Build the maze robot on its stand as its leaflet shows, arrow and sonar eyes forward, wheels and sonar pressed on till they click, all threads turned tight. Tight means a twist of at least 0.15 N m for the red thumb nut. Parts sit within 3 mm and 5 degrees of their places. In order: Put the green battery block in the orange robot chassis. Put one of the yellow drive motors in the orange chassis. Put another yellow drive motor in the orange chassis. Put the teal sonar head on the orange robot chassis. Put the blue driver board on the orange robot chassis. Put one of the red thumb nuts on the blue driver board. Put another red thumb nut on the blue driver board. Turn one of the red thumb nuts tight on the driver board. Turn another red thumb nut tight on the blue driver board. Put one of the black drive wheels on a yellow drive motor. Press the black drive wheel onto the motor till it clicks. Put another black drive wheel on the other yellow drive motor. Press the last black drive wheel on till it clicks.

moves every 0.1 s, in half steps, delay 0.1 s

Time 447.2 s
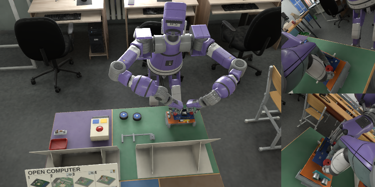C545 R551820530500600499600500508008t515530624i515562624m507545562r490543556e462753554 L577820532500600500590500456008t516469624i516436625m506455563r490457556e646763572

L500504500t500488497i501511497
Lt500486496i501513496
Lt501484495i503514496
Lt501483494i503515495
R499508499
hold
L500504500
R499510499 L500506500
R499512499t503518494i502487496
R499514499 L500508500
hold
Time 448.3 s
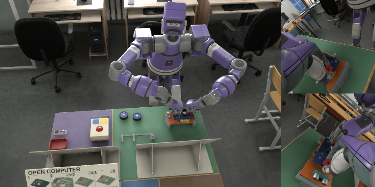C545 R551820530500600499600500508008t515530624i516561624m507545562r490543556e462753554 L577820533500600500590500456009t516469624i516437625m506455563r490457556e646763572

R499514499501500501500
hold
hold
R500514497
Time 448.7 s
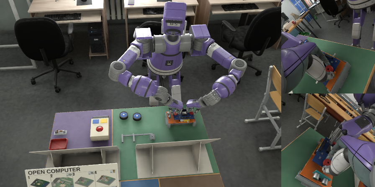C545 R551820530501600500600499509008t515529624i516561624m507545562r490543556e462754554 L577820533500600500590500456009t516470624i516437625m506455563r490457556e646763572

hold
R499516496 L501508499
R499518496 L501510499
R499520496
R499522496t501517495i502486496 L501512499
hold
hold
R497522497
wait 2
R499522496 L503512500
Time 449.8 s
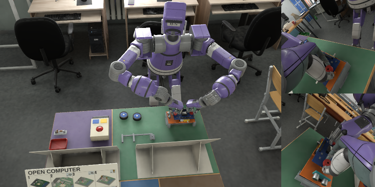C545 R552820530501600500600499508009t515528624i516560624m507545562r490543556e462754554 L577820533500600500590501456009t516470624i516437625m506455563r490457556e646763572

R500522497 L504512501
hold
Lt502482495i501513496
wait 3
R500522497 L506510500
R503522497 L507510501
hold
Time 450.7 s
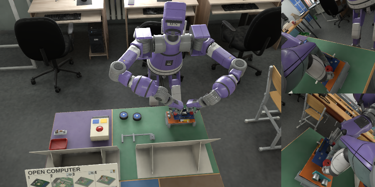C545 R552820530501600500600499508009t515527624i516559624m507545562r490543556e462754553 L577820533500600500590500456008t515469624i515437625m506455563r490457556e646763572

R501522499
hold
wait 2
R503502497500500500500 L503502497500500500500
hold
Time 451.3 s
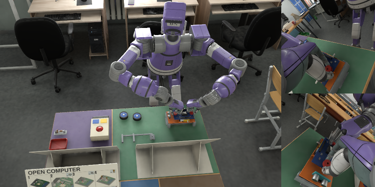C545 R552820531501600500600499508010t515527624i516559624m507545562r490543556e462754553 L577820533499600500590501456008t514469624i515437625m506455563r490457556e646764573

R503502497 L501502499
hold
Lt504485495i503516495
hold
R500500500500500500500 L500500500
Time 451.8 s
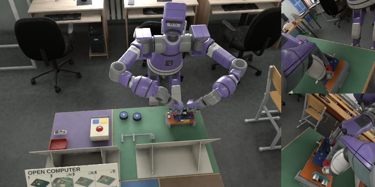C545 R552820530500600500600500508010t514528624i516559625m507545562r490543556e462754553 L577820533500600500590500456007t516468624i516436625m506455563r490457556e646763573

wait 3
R500500500
hold
hold
Rt502518495i502486494
hold
R503504500t501509498i501493498 L501502501t501492498i500508498
R503512500t500499500i500500501 L503508503t500499500i500501500
R503516500i500501501 L504510504t500501500i500499500
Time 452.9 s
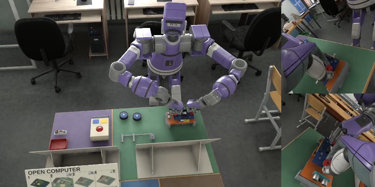C545 R552821530501600500600499508011t515526625i516559624m507545562r490543556e462754554 L577820533499600500590500456009t515469624i515435625m506455563r490457556e646764573

Rt500499500i500503501 L504510501501500499500t501501500i501498500
R500516500i499505501 Lt501502500i501497500
Rt500499500i499507501 Lt501503500i501497500
R499516501t500499499i499509501 Li500496501
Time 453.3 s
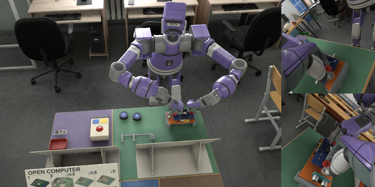C545 R552821530501600500600499508013t514523625i516558624m507545562r490543556e462755553 L578820533499600500590501456012t516471624i516434625m506455563r490457556e646764573

Rt500499499i499511501 Li500496501
Ri499512502 Li500495501
Ri498513503
Rt500501500i498514504 Li500494501
Ri498515504
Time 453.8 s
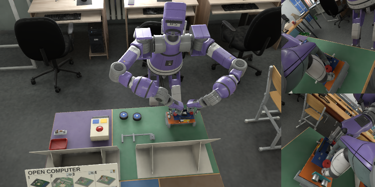C545 R552821530501600500600499508014t514523624i516560623m507545562r490543556e462755553 L578820533499600500590501456013t516472624i516433625m506455563r490457556e646764573

Ri498517504 L501508501
R500512500i497517504 L501506501i500494502
R500510500i497518503 Li500493502
Ri497517503
Ri498515502
R499514501
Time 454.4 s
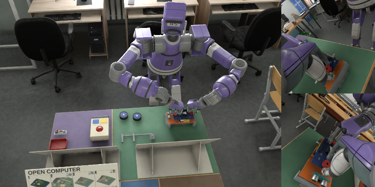C545 R552820530502600500600498508018t514523624i515568625m507545562r490543556e462755554 L578820533499600500590501456014t516472624i516432626m506455563r490457556e647764573

hold
R500510500501500504500t501502500i500502501m499499512r500497510 L500504500
R501502499t501508499i501493499m500499511r500497509 L500502500
R500500500500494503500t501514497i502487497m500500505r500499504 L500500497499496499500i500495500
R497500500499482501500t501516496i502484495m500500497r500500497 L499500496499488499500
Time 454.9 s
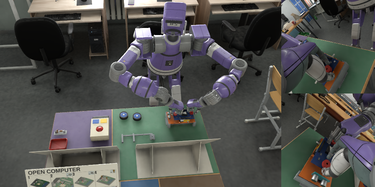C545 R552820530500600500600500509015t515525624i515567625m506543572r490540564e463755553 L578820533500600501590501456015t516472624i516429626m506455563r490457556e647764573

R494498500500474500500t500500501i499505501m500500502r500500502 L496500496500482500500i500499500
R496498501501470501500i499509502m500499504 L496500496500482500500t500501500i500503500m500500501r500501501
R497500500501476501500t499497501i499509502m500499503 L496500496500486500500t499502500i499505500m500501504r500502504
R497502500t500498500i500503501m500500502 L497500497500492500500i499505499
